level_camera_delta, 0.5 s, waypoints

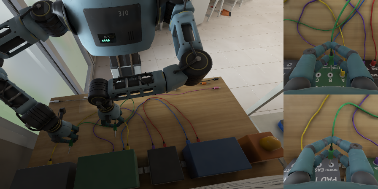R -351 593 194, 0 100 0, 99 0 13, 0, tips 19 -1 130, 19 8 130, -19 12 130, -19 -11 130. L -145 541 246, 0 100 0, 99 0 13, 0, tips 19 5 131, 19 -4 132, -19 -10 130, -19 13 130. Base. Camera 674, -3 81 59, 100 4 0

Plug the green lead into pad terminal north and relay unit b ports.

R502525484t500524483i500463471m500462473r500537474 L505518463500500500501t500472481i500541465m500538473r500462474 B500500500
